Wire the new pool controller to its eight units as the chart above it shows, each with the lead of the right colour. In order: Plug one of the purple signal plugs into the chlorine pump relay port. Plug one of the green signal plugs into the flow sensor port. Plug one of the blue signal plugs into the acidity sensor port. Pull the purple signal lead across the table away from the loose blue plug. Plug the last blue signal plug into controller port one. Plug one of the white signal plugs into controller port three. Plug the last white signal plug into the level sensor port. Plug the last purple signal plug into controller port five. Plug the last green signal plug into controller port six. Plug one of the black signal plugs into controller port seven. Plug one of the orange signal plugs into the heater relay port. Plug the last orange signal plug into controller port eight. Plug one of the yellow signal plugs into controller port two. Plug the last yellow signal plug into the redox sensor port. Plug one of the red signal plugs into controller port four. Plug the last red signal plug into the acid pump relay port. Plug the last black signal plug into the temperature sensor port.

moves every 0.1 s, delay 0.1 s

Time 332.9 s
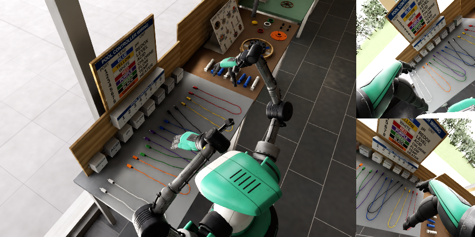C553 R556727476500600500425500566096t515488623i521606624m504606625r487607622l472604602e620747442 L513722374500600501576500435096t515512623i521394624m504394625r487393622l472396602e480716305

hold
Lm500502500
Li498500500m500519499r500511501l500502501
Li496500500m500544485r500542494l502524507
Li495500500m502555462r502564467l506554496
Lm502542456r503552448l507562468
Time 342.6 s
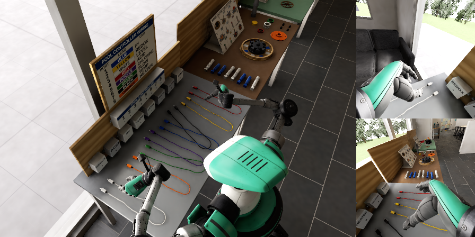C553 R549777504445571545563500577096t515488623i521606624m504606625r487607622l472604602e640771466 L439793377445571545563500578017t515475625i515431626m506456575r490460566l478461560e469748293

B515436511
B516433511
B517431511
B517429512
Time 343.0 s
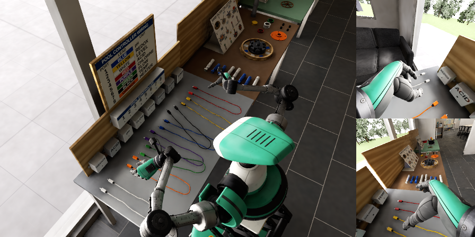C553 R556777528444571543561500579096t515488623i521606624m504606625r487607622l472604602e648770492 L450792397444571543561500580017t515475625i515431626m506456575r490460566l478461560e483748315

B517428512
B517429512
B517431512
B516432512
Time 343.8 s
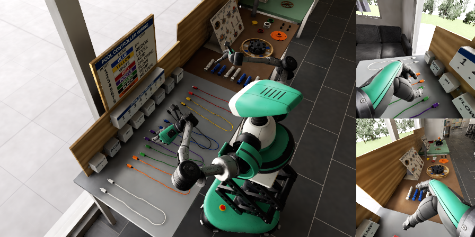C553 R569778580441571539555500583096t515488623i521606624m504606625r487607622l472604602e662771551 L471792443441571539555500583017t515475625i515431626m506456575r490460566l478461560e510748362

B511454508
B509461507
B508468505
B506475504
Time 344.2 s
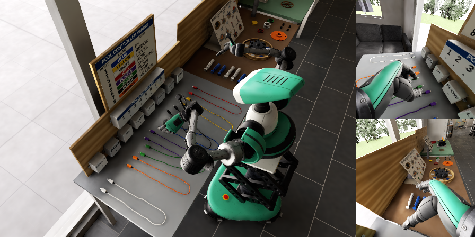C553 R572778597440571538553500585096t515488623i521606624m504606625r487607622l472604602e667771571 L477792457440571538553500585017t515475625i515431626m506456575r490460566l478461560e518748379

B504483503
B502491501
hold
hold
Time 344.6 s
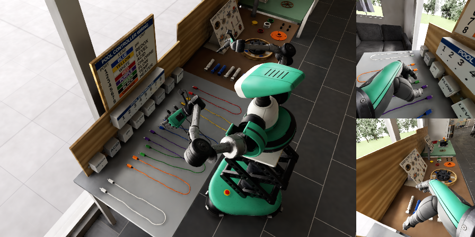C553 R573778605440571537553500585096t515488623i521606624m504606625r487607622l472604602e668771579 L480792465440571537552500585017t515475625i515431626m506456575r490460566l478461560e521748386

hold
hold
hold
L497506504
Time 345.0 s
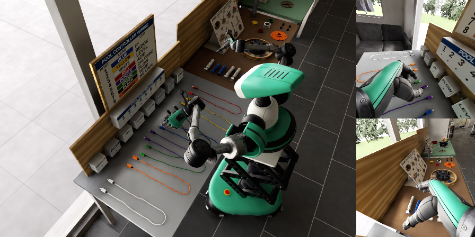C553 R573777605440571537553500585096t515488623i521606624m504606625r487607622l472604602e668771579 L480793465440571537552500585017t515475625i515431626m506456575r490460566l478461560e521748386

L493513508499500499500
L487523515499500498500
L483531520499500497500
L481536522499500497500
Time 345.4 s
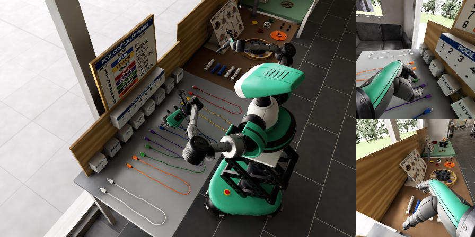C553 R573777605440571537553500585096t515488623i521606624m504606625r487607622l472604602e668770579 L477798468441572536552500585017t515475625i515431626m506456575r490460566l478461560e519748391

L482536522499500497500
L486535517499500498500e490507527
L491534511
L495530505
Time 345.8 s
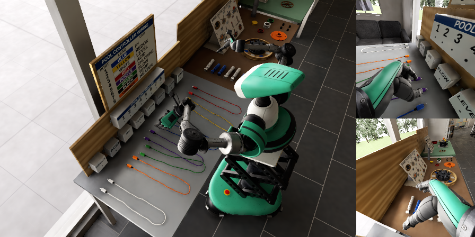C553 R573778605440571537553500585096t515488623i521606624m504606625r487607622l472604602e668770579 L470814477444575535552499585017t515475625i515431626m506456575r490460566l478461560e514751403

L498525502e494514505
L500517501e495514501
L500511500e496511499
Le499507500
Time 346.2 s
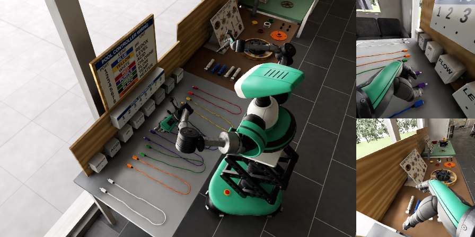C553 R573778605440571537553500585096t515488623i521606624m504606625r487607622l472604602e668771579 L469825479444575535552499585017t515475625i515431626m506456575r490460566l478461560e511756407

L501501499
hold
L500500500
L499501501
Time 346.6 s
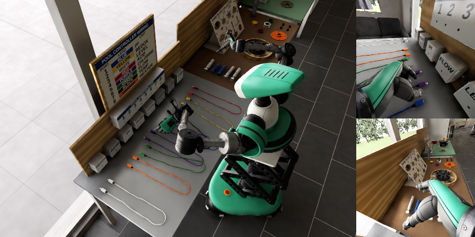C553 R573777605440571537553500585096t515488623i521606624m504606625r487607622l472604602e668770579 L469826479444575535552499585017t515475625i515431626m506456575r490460566l478461560e511758407

L495505501
L491510501
L488515501
L487518501500501500500
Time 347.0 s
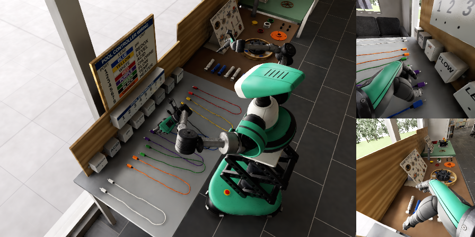C553 R573778605440571537553500585096t515488623i521606624m504606625r487607622l472604602e668770579 L467828479444575535552499585017t515475625i515431626m506456575r490460566l478461560e510759408

L490517501
L495515500
L498510500
L500507500
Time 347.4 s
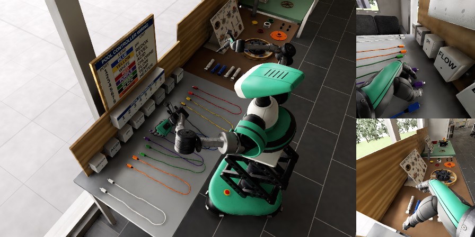C553 R573778605440571537553500585096t515488623i521606624m504606625r487607622l472604602e668770579 L462836480445575535553499585017t515475625i515431626m506456575r490460566l478461560e509763410

L500504500
hold
hold
hold
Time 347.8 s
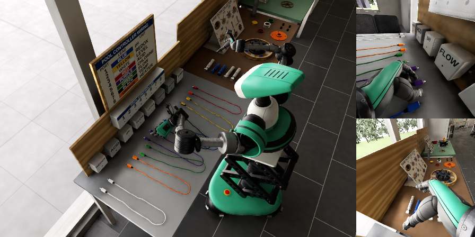C553 R573778605440571537553500585096t515488623i521606624m504606625r487607622l472604602e668770579 L462838480445575536553499585017t515475625i515431626m506456575r490460566l478461560e509764410

L500501500
L500503500
hold
hold
hold
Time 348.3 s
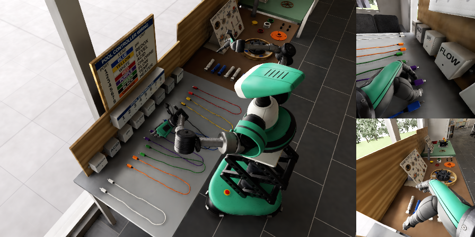C553 R573778605440571537553500585096t515488623i521606624m504606625r487607622l472604602e668770579 L462839480445575536553499585017t515475625i515431626m506456575r490460566l478461560e509764411

L501502500
L500503500
L500503500
hold
Lt499501500
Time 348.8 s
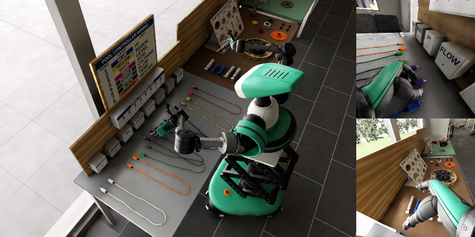C553 R574777605440571537553500585096t515488623i521606624m504606625r487607622l472604602e668770579 L462839480444575536553499585017t516475625i515431626m506456575r490460566l478461560e509764411

hold
Lt499496500i500504500
L498500498500500499500t499495500i500506500
L497499496t499494500
L497499496t499495500i500507500e500504494
Lt500495500i501506500
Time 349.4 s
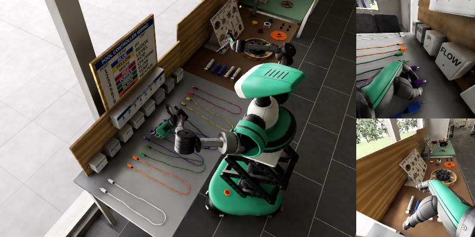C553 R573778605440571537553500585096t515488623i521606624m504606625r487607622l472604602e668771579 L462839479445575536553499585010t515471625i515435626m506456575r490460566l478461560e509764410

Lt500495500i501506500
Lt500495500i501507500
Lt500497499i500504499
Lt500492497i501509496m500500498r500500499l501500499
